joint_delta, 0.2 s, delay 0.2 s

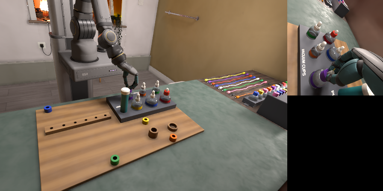R joints -6 8 -5 140 91 22 -121, 399 80 839, 1 0 -100, 80 60 1, 8, tips 13 27 105, 18 47 105, 4 49 105. Torso joints 496. Base. Camera 919 -292 1177, -64 57 -51, 60 79 13

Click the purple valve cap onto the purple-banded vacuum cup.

R502519503497538501460492t501512496i499493498m500499499 T498 B500500500
